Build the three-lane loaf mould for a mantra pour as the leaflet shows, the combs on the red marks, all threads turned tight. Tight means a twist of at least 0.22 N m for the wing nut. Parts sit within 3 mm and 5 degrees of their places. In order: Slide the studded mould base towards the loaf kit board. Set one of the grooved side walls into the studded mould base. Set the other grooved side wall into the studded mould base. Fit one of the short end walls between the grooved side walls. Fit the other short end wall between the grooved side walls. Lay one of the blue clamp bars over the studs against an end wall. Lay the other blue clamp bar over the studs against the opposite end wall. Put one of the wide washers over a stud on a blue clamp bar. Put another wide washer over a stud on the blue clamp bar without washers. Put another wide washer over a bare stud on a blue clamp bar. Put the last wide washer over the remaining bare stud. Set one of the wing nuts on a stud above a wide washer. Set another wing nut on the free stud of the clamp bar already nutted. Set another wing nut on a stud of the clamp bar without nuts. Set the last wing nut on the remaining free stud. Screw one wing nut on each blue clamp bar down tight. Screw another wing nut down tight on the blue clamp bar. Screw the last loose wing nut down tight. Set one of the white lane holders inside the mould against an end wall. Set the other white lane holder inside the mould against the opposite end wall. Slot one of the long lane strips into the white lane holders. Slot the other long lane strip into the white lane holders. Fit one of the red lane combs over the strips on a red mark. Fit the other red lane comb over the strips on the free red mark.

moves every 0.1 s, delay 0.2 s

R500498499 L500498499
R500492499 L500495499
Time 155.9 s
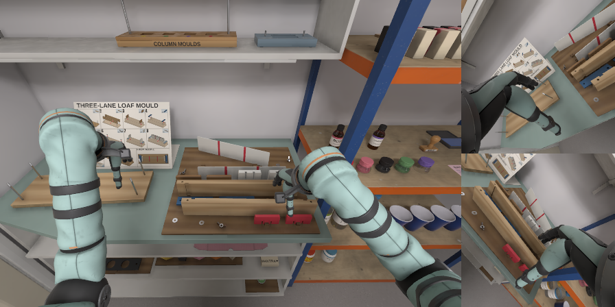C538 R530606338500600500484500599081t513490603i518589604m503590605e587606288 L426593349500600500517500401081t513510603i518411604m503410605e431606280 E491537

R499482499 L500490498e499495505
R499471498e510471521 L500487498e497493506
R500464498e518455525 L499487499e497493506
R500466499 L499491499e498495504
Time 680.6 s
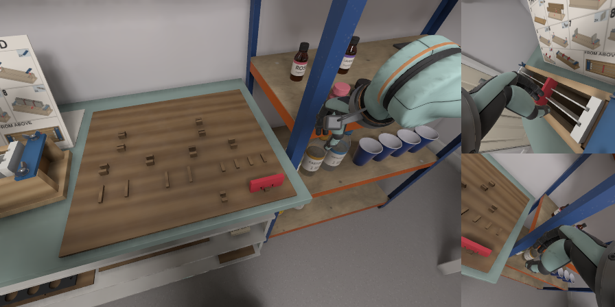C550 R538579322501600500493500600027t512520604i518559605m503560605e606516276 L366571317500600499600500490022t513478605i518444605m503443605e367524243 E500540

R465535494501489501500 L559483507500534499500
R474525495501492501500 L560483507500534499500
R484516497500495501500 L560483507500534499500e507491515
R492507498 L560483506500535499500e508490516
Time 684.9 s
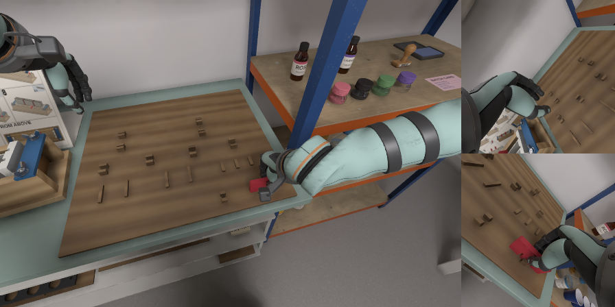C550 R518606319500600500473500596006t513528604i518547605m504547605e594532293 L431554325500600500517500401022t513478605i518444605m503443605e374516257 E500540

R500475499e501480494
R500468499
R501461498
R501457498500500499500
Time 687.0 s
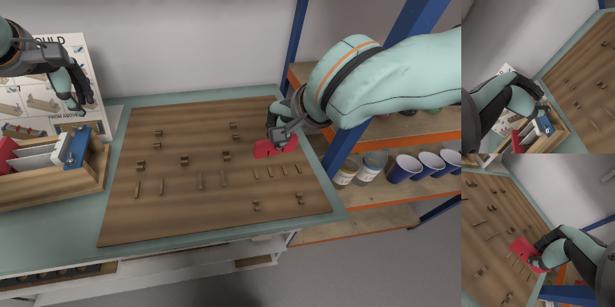C549 R518573320500600500473500596006t513528604i518547605m503547605e595511283 L430555326500600500517500401022t513478605i518444605m503443605e374517258 E500540

B516540575
B516541577
B516542577
B516541575
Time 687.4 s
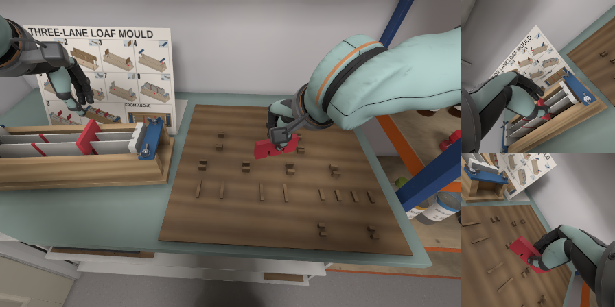C549 R518573320500600500473500596006t513528604i518547605m503547605e591511286 L431555326500600500517500401022t513478605i518444605m503443605e370517254 E500540

L500498497 B515538572
B514535567
B513532560
B512528552
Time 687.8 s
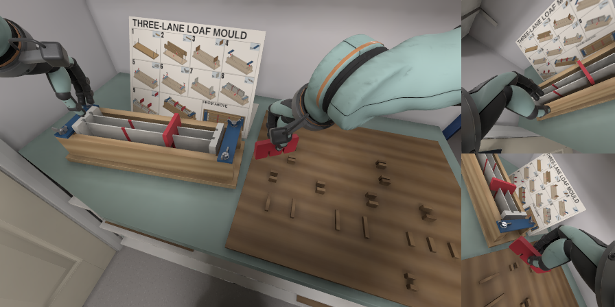C549 R518573320501600500473501596006t513528604i518547605m503547605e597511282 L431556326501600500517500401022t513478605i518444605m503443605e375517257 E500540

B510523543
B508518534
B506512523
B503506511
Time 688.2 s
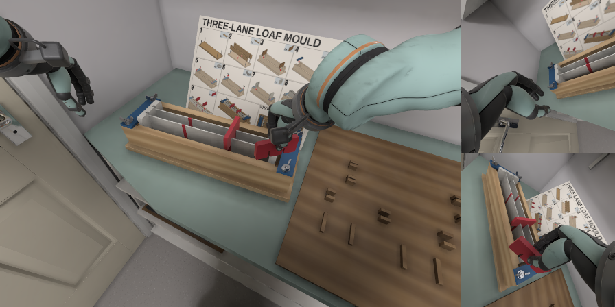C549 R519573320501600500473501596006t513528604i518547605m503547605e596511283 L431556326501600500517500401022t513478605i518444605m503443605e374517256 E500540

hold
hold
Rt502509497
hold
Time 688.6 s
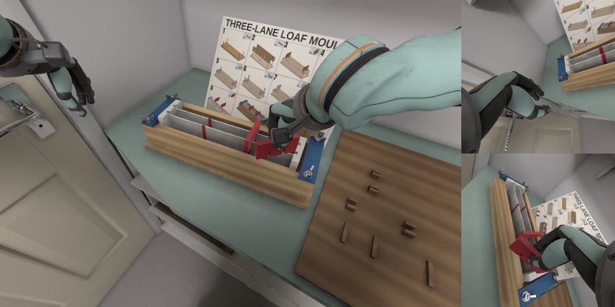C549 R519573320501600500473500596006t513528604i518547605m503547605e597511282 L431555326500600500517500401022t513478605i518444605m503443605e375517258 E500540

hold
hold
hold
hold
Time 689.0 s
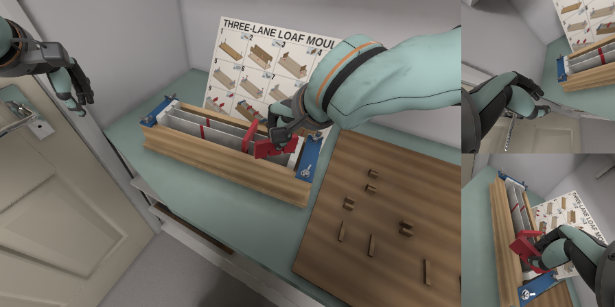C549 R518573320501600500473500596006t514529604i518547605m503547605e596511282 L431555326500600500517500401022t513478605i518444605m503443605e374517258 E500540

R495494504500496500500
R487490512500491500500
R475493523501483501500
R464497532501477501500
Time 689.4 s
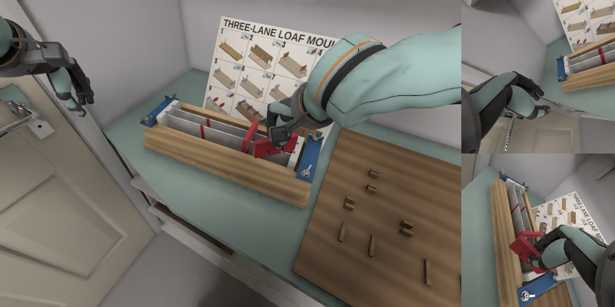C549 R516571322501600500468500595006t514529604i518547605m503547605e594512284 L431555326500600500517500401022t513478605i518444605m503443605e374517258 E500540

R458499539501472501500t500508498
R455499541501470502500
R454498542501469503500
R456500541501470502500
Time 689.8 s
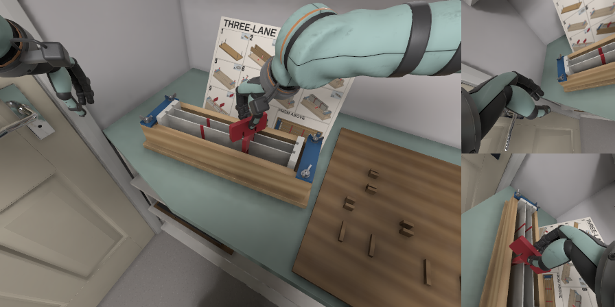C549 R503570335500600500441500581006t514529604i518547605m503547605e587518292 L431555326500600500517500401022t513478605i518444605m503443605e374517258 E500540

R463509534501475502500
R472519525501481502500
R485521514502489502500
R495519504
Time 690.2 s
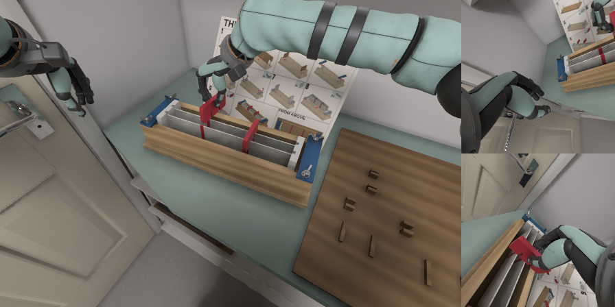C549 R484572352498600499412499548006t513528604i518547605m503547605e567532303 L431555326500600500517500401022t513478605i518444605m503443605e375517257 E500540

R500510499501499501500
R502502498
hold
hold
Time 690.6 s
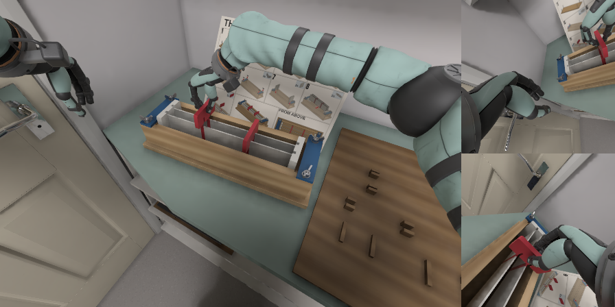C549 R479580356497600500408497539006t513528604i518547605m503547605e562540305 L431555326500600500517500401022t513478605i518444605m503443605e374517257 E500540

hold
hold
hold
hold
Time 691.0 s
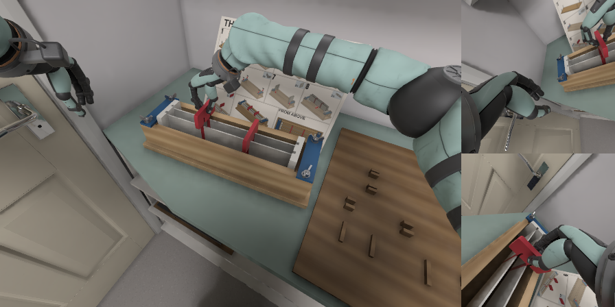C549 R479580356496600500408497539006t513528604i518547605m503547605e562540305 L431555326500600500517500401022t513478605i518444605m503443605e375517257 E500540

hold
hold
R501498498
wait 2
R499503500500499499500
R497508501500499498500
R498509501
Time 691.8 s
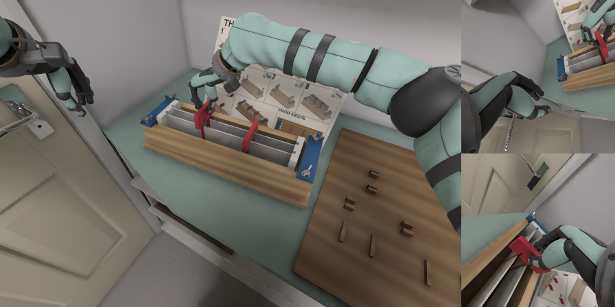C549 R479581356497600500408497539006t513528604i518547605m503547605e562540305 L431555326500600500517500401022t513478605i518444605m503443605e374517257 E500540

R500508499
R501507499
R502506499
hold
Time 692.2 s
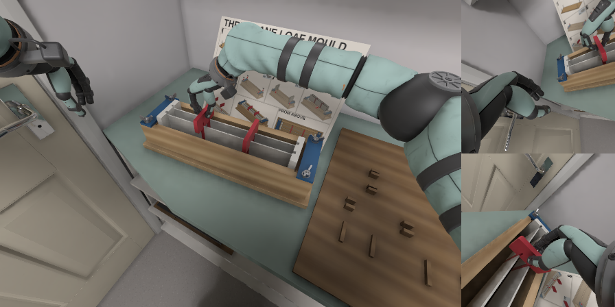C549 R478586357498600500408499538006t513528604i518547605m503547605e560543305 L431555326500600500517500401022t513478605i518444605m503443605e375517257 E500540

hold
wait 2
R501501498
R501504498
hold
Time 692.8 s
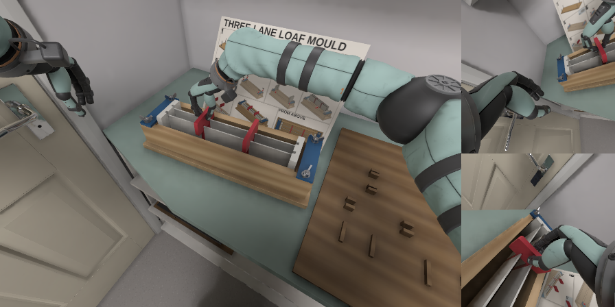C549 R478587357498600500408498538006t513528604i518547605m503547605e560544305 L431555326500600500517500401022t513478605i518444605m503443605e375517257 E500540

hold
R501499498
hold
hold
Rt500506498i499496498m500498499
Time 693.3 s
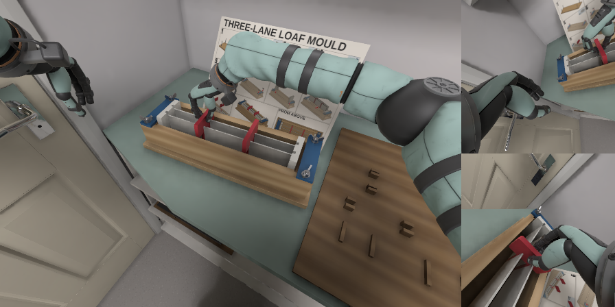C549 R478588356498600500408499538008t513527605i518548606m503548605e560544305 L431555326500600500517500401022t513478605i518444605m503443605e375517257 E500540

Rt500502500i500499500m500499500
Rt500499500i500501500m500501500
Rt500499500i500501500
Rt500498500i500502500m500502500
Rt500498500i500503500m500503500
Rt500494500i500507500m500508500
Rt500495500i500507500
Rt500497500
hold
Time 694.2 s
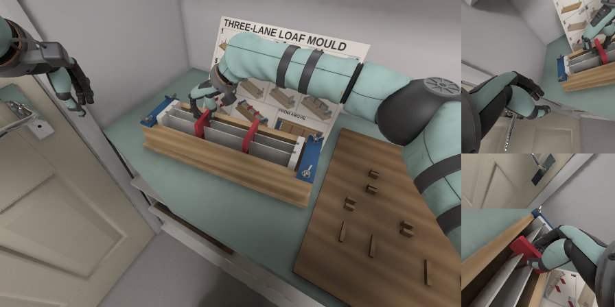C549 R478588356498600500408499538019t513523605i518554605m503554605e560544305 L431555326500600500517500401022t513478605i518444605m503443605e375517257 E500540

R501496499m500501500
R501487499
R501479498500501500500t500504500i500496500m500497500
R504480496500508500500t500504499i500497499m500498499
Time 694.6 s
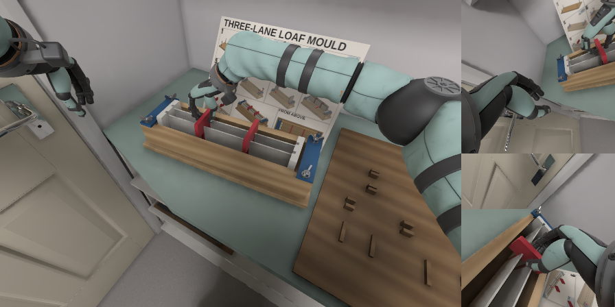C549 R478586356498600500408498538022t513522605i518556606m503556605e560543305 L431555326500600500517500401022t513478605i518444605m503443605e374517257 E500540

R506486495501516501500t501508498i500495498m500497499e511480497
R507493493502521501500t500501500i500499500m500499500e511476496
R508497492503524501500t500502500i500498500m500499500
R509498492503526501500t500505499i500496500m500498500
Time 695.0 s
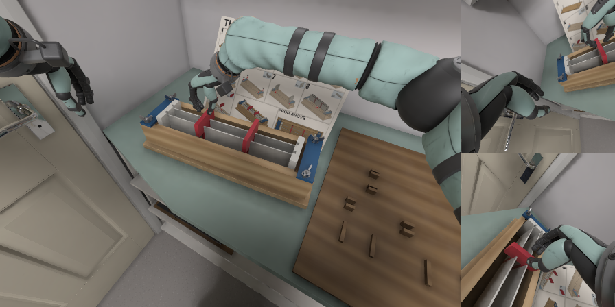C549 R480580355498600502418497557013t513527603i518552604m503554605e564534304 L431555326500600500517500401022t513478605i518444605m503443605e374517257 E500540

R509499493502526501500t500499500i500500501m500499500
R508499493502526502500t500501500i499500500
R508499492502527502500t500503499i500498499m500498499
R508498492502527501500t500498501i500501500m500500501
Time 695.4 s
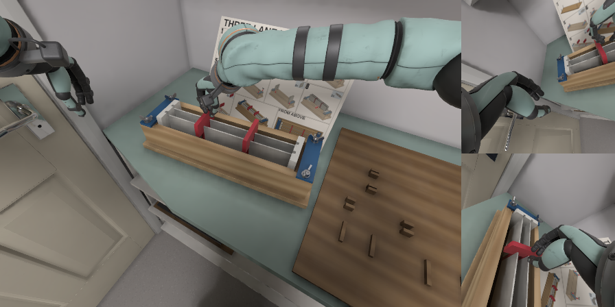C549 R483580353498600506442494581010t513529603i518551605m503552605e565526302 L431555326500600500517500401022t513478605i518444605m503443605e374517257 E500540

R508498493502526501500
R508499493503526501500m500501501
R508499493503526501500
R507501493502522501500
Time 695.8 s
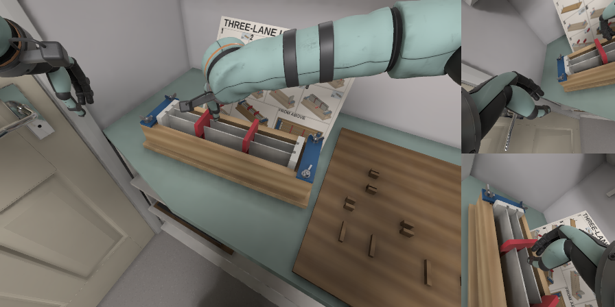C549 R487581350499599512483489598013t513527604i518552605m503552606e560517300 L431555326500600500517500401022t513478605i518444605m503443605e375517257 E500540

R506503494501519501500
R505505495501517500500
R505508495501516500500
R505508495502516501500
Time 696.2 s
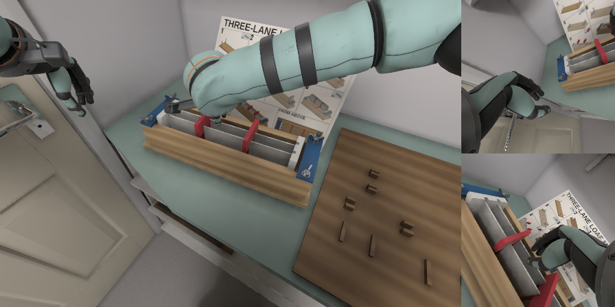C549 R490582348502599514514486598013t513526604i518552605m503552606e553514298 L431555326500600500517500401022t513478605i518444605m503443605e375517258 E500540

R505507495502515501500
R505507496501514500500
R504505496501511500500
R503502497500506500500
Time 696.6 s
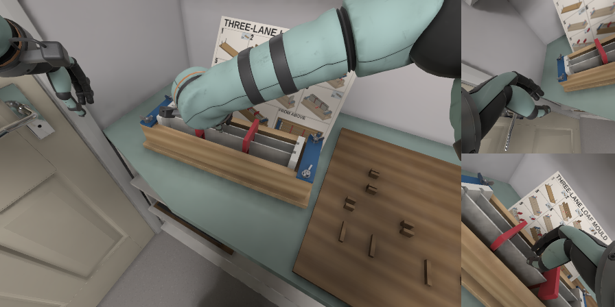C549 R491586346505599515536484592013t513526604i518552605m503552606e546514298 L431555326500600500517500401022t513478605i518444605m503443605e375517257 E500540

R501500498500502500500
hold
hold
hold
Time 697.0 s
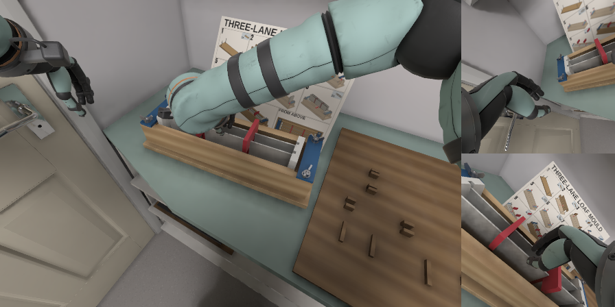C549 R492587346505599516541484590013t513526604i518552605m503552606e544514297 L431555326500600500517500401022t513478605i518444605m503443605e375517257 E500540

R502504500
R502510501
R501511500
R501509499
R501504498
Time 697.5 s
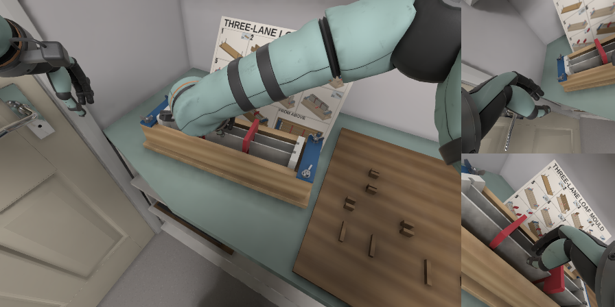C549 R492591347506599515541484590013t513526604i518552605m503552606e543516298 L431555326500600500517500401022t513478605i518444605m503443605e375517258 E500540

R501500498
hold
Rt500503500i500497500m500497500
Rt500505500i500495500m500495500
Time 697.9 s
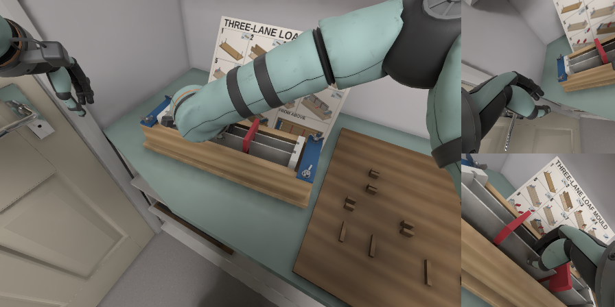C549 R492593346506599516541484590013t513526604i518552605m503552605e543517299 L431555326500600500517500401022t513478605i518444605m503443605e375517258 E500540

Ri500495500m500494500
Rt500505500i500495500m500494500
Rt500505500i500495500m500494500
Ri500495500
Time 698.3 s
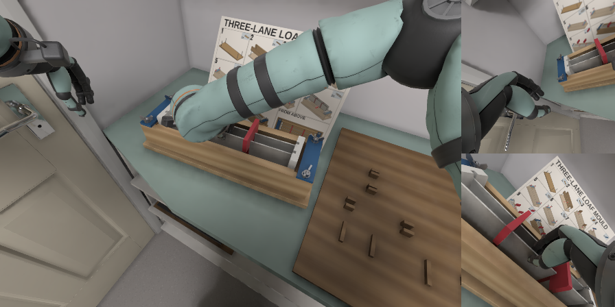C549 R492593346505599515541484590003t513531605i518547606m503546606e543517299 L431555326500600500517500401022t513478605i518444605m503443605e375517257 E500540

Rt500502499i500498499m500499499
R501499499t500507497i499496498m500498498
Rt501509496i499495497
Ri500497498
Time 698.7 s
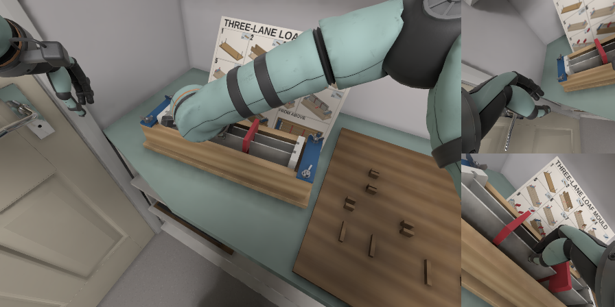C549 R492593346505599516541484590000t513532605i518544606m503545606e543517299 L431555326500600500517500401022t513478605i518444605m503443605e375517258 E500540

Ri500498498
Rt501508497i500498498
R502499499i500498498
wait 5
R501498498
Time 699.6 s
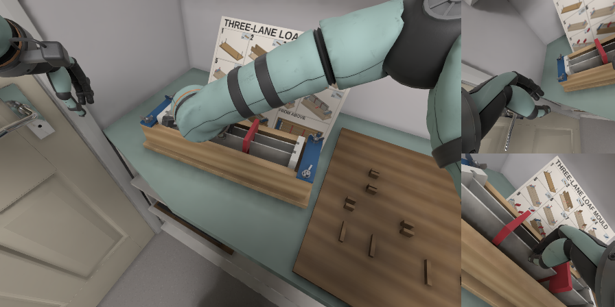C549 R492593346505599515541484590000t513531604i518543606m503544605e543517299 L431555326500600500517500401022t513478605i518444605m503443605e375517258 E500540

hold
R501499498
Rt500507498i500500499
Rt500502500m500499500
Rt500499500i500501500m500501500
Rt500499500m500502500
Rt500498500i500503501m500503500
Rt500498500i500504501m500503500
Rt500494499i500509500m500506500
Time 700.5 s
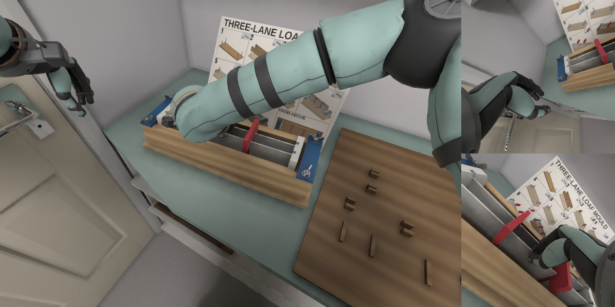C549 R492593346505599515541484590002t513530605i518543606m503545605e543517299 L431555326500600500517500401022t513478605i518444605m503443605e375517257 E500540

Rt500496500i500511499
Rt500498500i500508499m500504500
Rt500501500i500504499
R501497499
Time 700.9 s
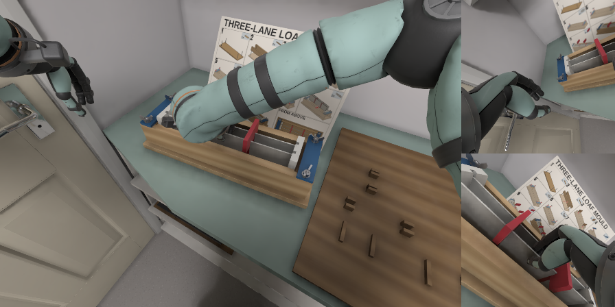C549 R492593346505599515541484590013t513525604i518551606m503551605e543517299 L431555326500600500517500401022t513478605i518444605m503443605e375517257 E500540

R501490499t500501500i500499500
R501482499
R501479499
R503478498
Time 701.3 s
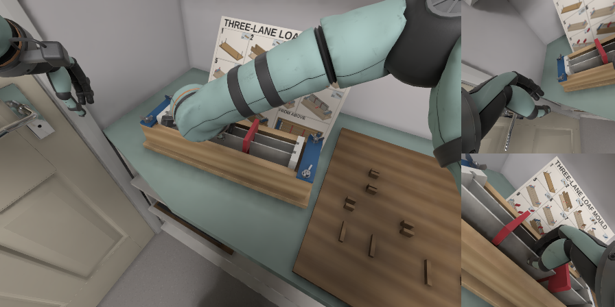C549 R492591346505599515541484590013t513526604i518553605m503552605e543516298 L431555326500600500517500401022t513478605i518444605m503443605e375517257 E500540

R509478497499500500500
R517479494499499501500
R532480490498497501500
R547479486497495501500
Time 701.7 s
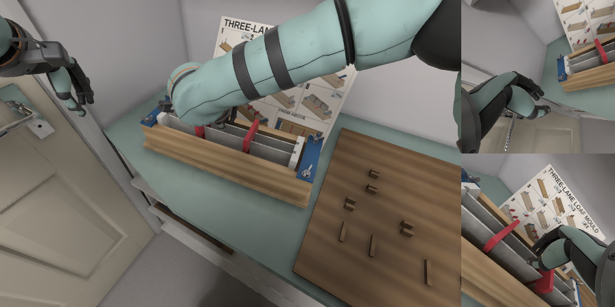C549 R495581345505599515541484590013t513526604i518552605m503552605e550509296 L431555326501600500517500401022t513478605i518444605m503443605e375517257 E500540

R556478483496494501500
R560477481496494500500
R561477481496494500500
R561477481495494500500
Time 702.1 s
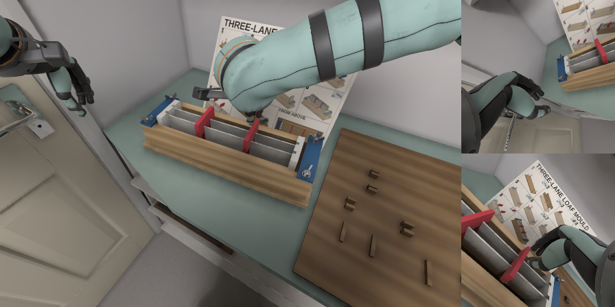C549 R515572339502599511534489594013t513526604i518552605m503552605e576503288 L431555326501600500517500401022t513478605i518444605m503443605e375517257 E500540

R561476481495494500500
R560477481495495500500
R555479483495495500500
R548481485496495500500
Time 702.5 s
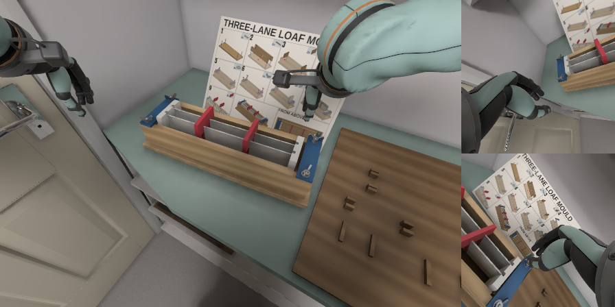C549 R538564332501600506526494597013t513526604i518552605m503552605e598504275 L431555326501600500517500401022t513478605i518444605m503443605e374517257 E500540

R536486488497496500500
R523490492
R511494496
R503497499
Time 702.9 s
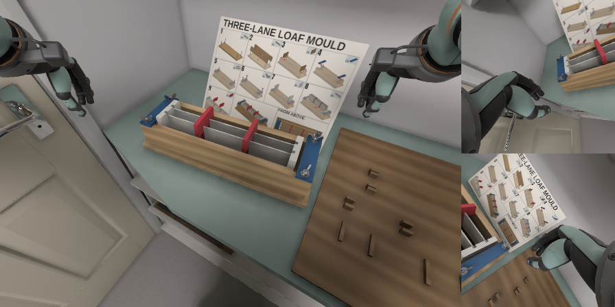C549 R558556326499600501518500598013t513526604i518552605m503552605e615510258 L431555326500600500517500401022t513478605i518444605m503443605e374517258 E500540

hold
hold
hold
hold
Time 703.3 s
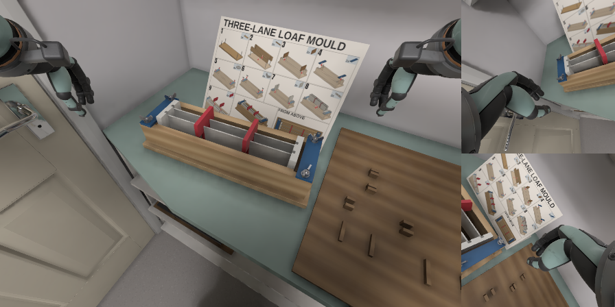C549 R561555325500600500518500598013t513526604i518552605m503552605e616511255 L431555326500600500517500401022t513478605i518444605m503443605e374517258 E500540

hold
R499499499
hold
hold
hold
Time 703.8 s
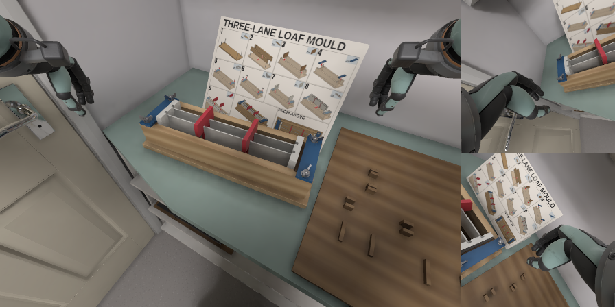C549 R561555325500600500518500598013t513526604i518552605m503552605e616511256 L431555326500600500517500401022t513478605i518444605m503443605e374517258 E500540

hold
hold
hold
hold
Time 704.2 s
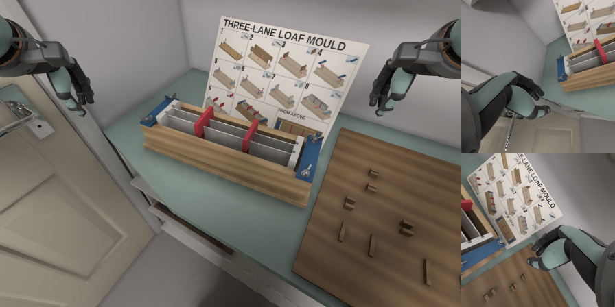C549 R561555325500600500518500598013t513526604i518552605m503552605e616511256 L431555326500600500517500401022t513478605i518444605m503443605e374517258 E500540

hold
hold
hold
hold
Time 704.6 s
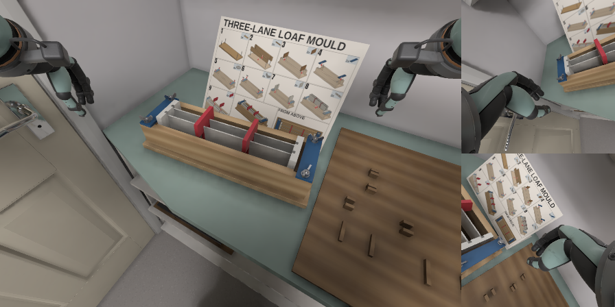C549 R561555325500600500518500598013t513526604i518552605m503552605e616511256 L431555326500600500517500401022t513478605i518444605m503443605e374517258 E500540

done
